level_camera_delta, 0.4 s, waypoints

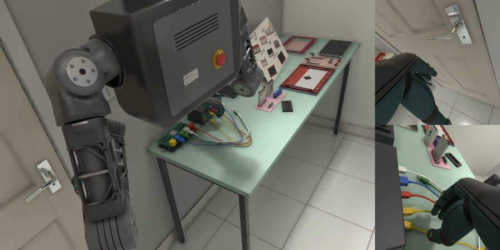R 13 885 1301, -1 100 2, 97 0 25, 25, tips 15 26 124, 24 66 125, 6 67 125, -10 40 66. L -414 712 735, 1 100 0, 97 -1 23, 96, tips 15 12 123, 21 -106 124, 4 -106 125, -13 -107 122. Base. Camera 949, -8 58 81, 99 14 0

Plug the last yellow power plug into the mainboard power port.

R499522500500500500491t500504500i500497500m500495500r500501499 B500500500
